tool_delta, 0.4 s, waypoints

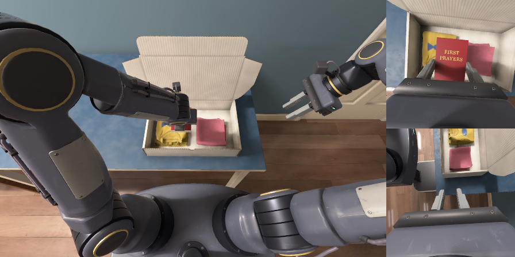R 302 467 330, -50 87 -1, -1 0 100, 30. L -45 585 367, -1 91 41, 100 1 0, 74. Base. Head 0 60. Camera 738, 0 87 50, 100 0 0

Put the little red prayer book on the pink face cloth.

R500500500 L501595522499500501493 B500500500
